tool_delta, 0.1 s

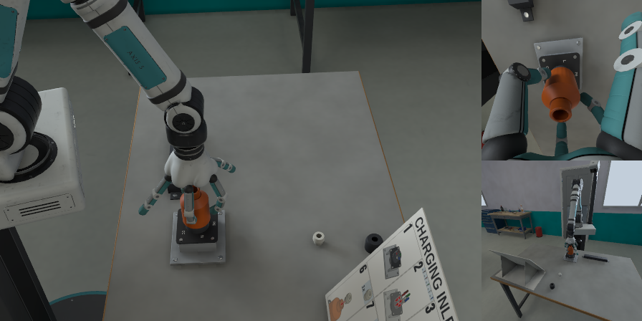R -123 919 849, 0 100 0, 52 0 -85, 67, tips 0 -41 147, 111 -36 130, 24 33 147, -25 33 147, -105 -34 136. Base. Camera 1035, -2 69 73, 100 3 0

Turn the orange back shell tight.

R499500500500500449501t500501500i501500499m499501500r500500500l495499496 B500500500
